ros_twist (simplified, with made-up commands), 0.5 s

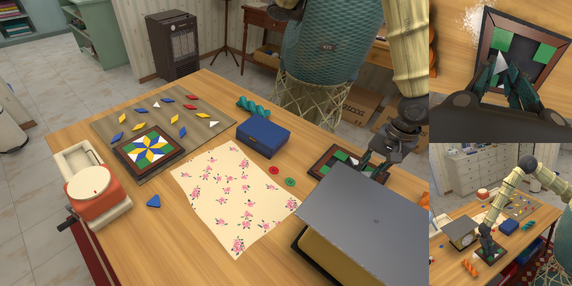R 644 200 63, 0 -1 -100, -40 -92 1, 26. Base. Camera 1185 -66 577, -64 -29 -71, -40 92 -1

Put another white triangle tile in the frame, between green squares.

twist: {linear: {x: -0.003, y: 0.036, z: -0.028}, angular: {x: 0.00, y: 0.00, z: 0.00}}
gripper: {position: 0.020}
cmd_vel: {linear: {x: 0.000, y: 0.000}, angular: {z: 0.000}}
